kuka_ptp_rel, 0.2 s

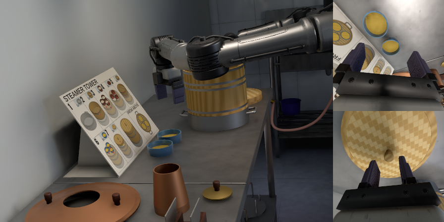R joints 66 61 -74 81 79 -82 -54, 546 -475 90, 0 0 -100, -95 30 0, 44. L joints 82 20 -83 73 82 -91 107, 623 93 175, 0 0 -100, -81 58 0, 94. Torso joints 293. Base. Camera 26 1503 557, 39 -88 -27, -92 -36 -13

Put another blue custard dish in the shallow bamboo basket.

R: PTP_REL {A1 0.05, A2 0.04, A3 0.02, A4 0.05, A5 0.02, A6 -0.07, A7 0.00}
L: PTP_REL {A1 -2.22, A2 1.69, A3 -1.79, A4 -2.47, A5 -0.74, A6 3.67, A7 -5.22}
